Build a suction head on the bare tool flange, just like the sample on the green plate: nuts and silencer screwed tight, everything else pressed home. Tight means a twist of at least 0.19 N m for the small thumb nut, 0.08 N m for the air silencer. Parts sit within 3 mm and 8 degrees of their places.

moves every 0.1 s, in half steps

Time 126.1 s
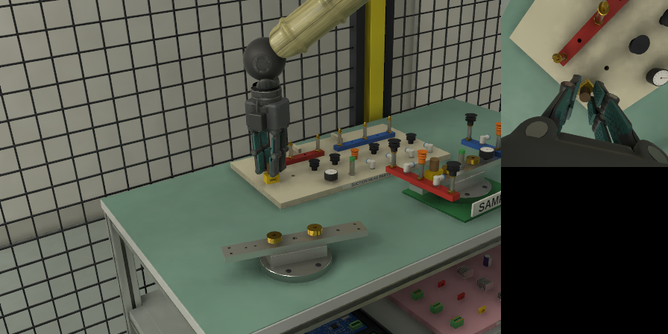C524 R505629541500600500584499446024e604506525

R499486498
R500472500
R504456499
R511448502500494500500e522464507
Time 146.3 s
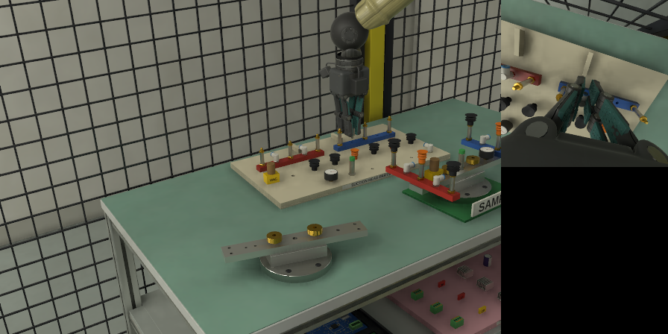C524 R553627588500600500589500545010e649499567

R500500500
R500502500
R500506500498502501500
R500512500
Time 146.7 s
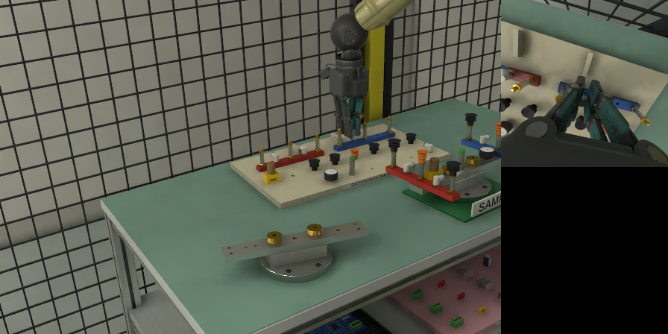C524 R553628588500600500589500545010e649500567

R500514500
R499514498499500498500
R499512498
R499512498
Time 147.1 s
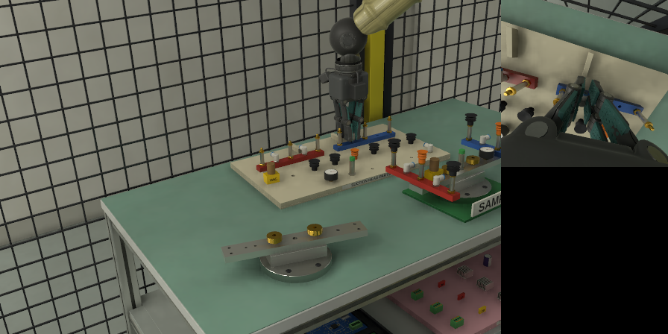C524 R553631588501600499589500545010e648502567

R499516498
R499518498
hold
hold
hold
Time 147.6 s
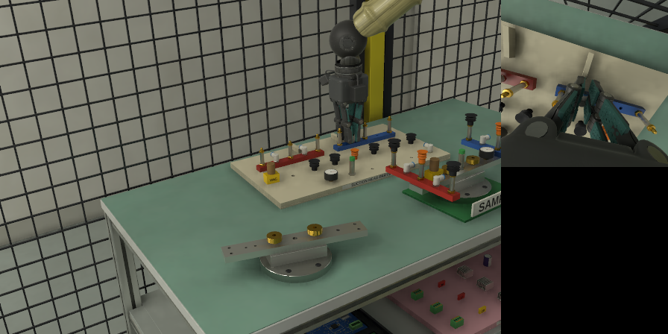C524 R553632588501600499589499545010e647503568

R499506498
R499502498501500502514
R499502498501500502511
hold
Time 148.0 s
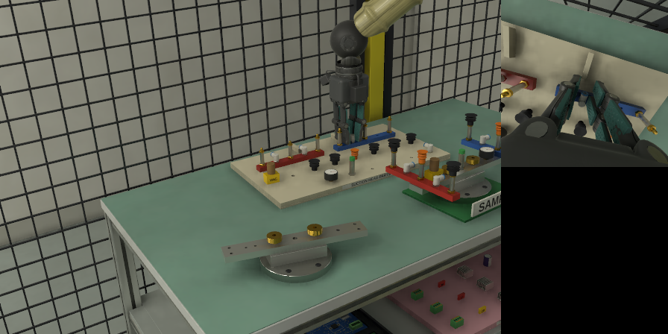C524 R553632588500600499589500545021e648502567

R499500498
R502498499
R502488499
R501472497
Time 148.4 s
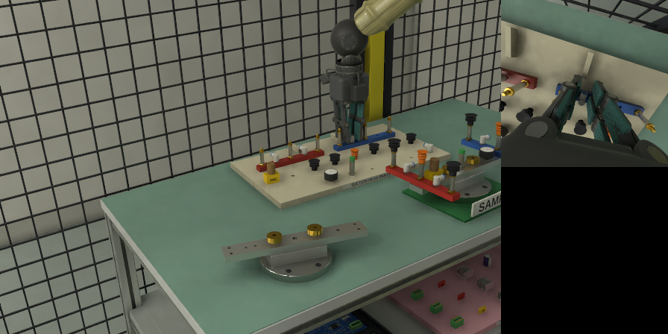C524 R554631588500600499589500545021e648502567

R507448495e521470498
R518432491499500498503e536458499
R547436482e554446501
R573450472e569440501
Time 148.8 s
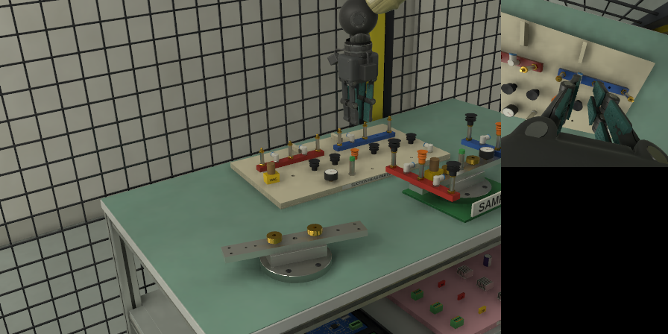C524 R561618585501600499589500545024e656493567

R590470467500500500500e576444503
R598486464e574452503
R600500463e570460503
R596510465e563466501
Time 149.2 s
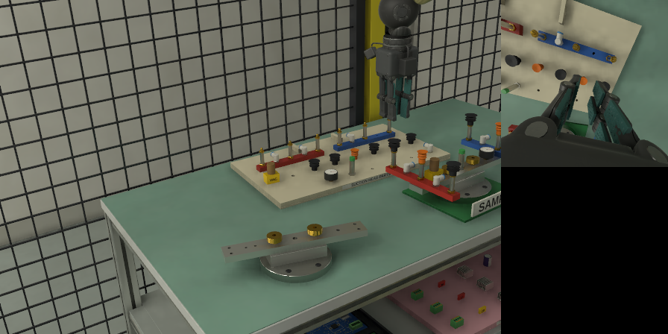C524 R581615578500600500589500545024e672481567

R590522467e552476501
R578528470e539484502
R554528479
R528524489
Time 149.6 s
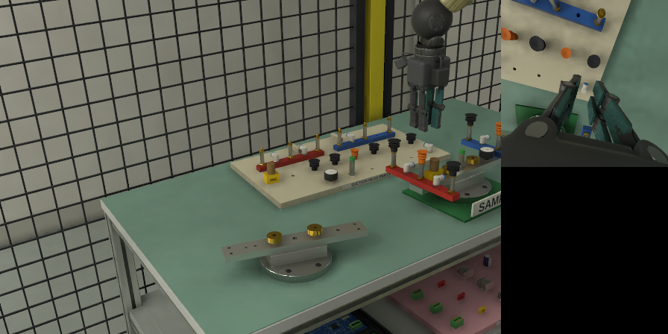C524 R596621573500600499589500545024e681477568

R509514496
hold
hold
hold
R499510498
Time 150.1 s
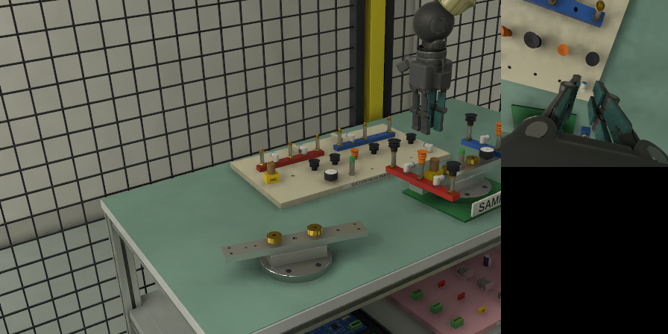C524 R597622572500600499589500545024e680478568

R499524498
R499540498
R499550498500498500500e474526510
R500544500e480524510
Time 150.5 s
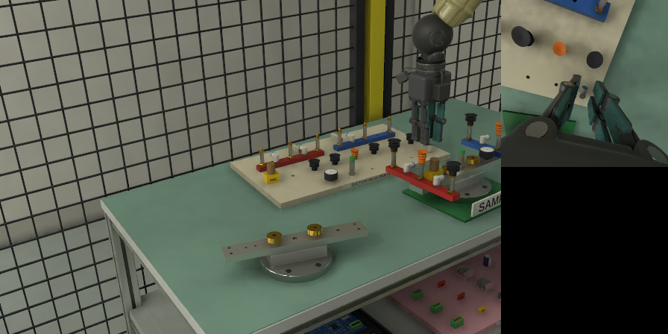C524 R596630572501600499589500545024e675482569

R502528499e487516505
R500512500e494506502
R499502498e498502501
hold
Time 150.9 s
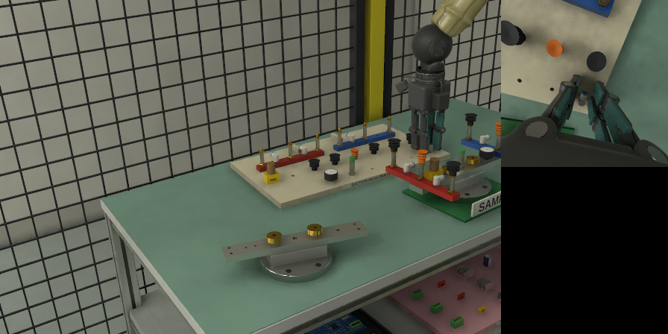C524 R597634572501600499589500545024e674484570

R499500498500500500475
hold
hold
hold
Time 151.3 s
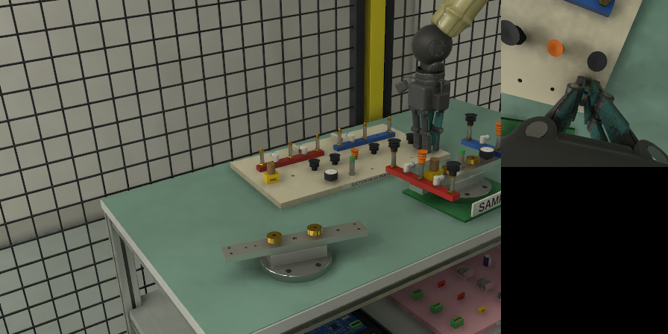C524 R596634572501600499589500545010e673484570

hold
hold
R500488500
R500472500
R493450505e524480495
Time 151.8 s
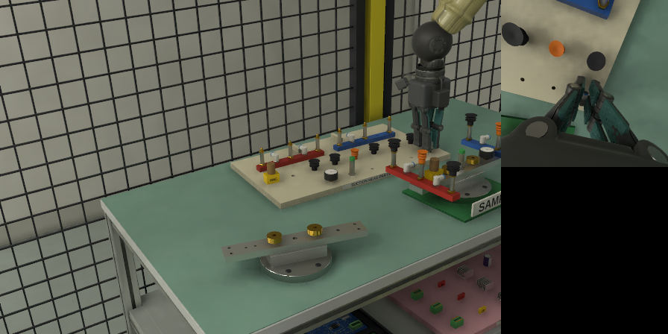C524 R596633572501600499589500545010e675482569

R484434515e528480495
R467434530e519490499
R451442545e503502503
R438460556500502500500e485516506
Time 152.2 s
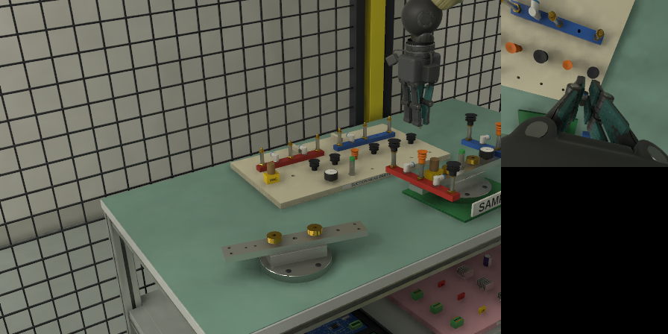C524 R590618579501600499589500546010e679480569

R434478562e469528508
R432500563e457540510
R435520560e449548511
R450542547503500501500e451550511
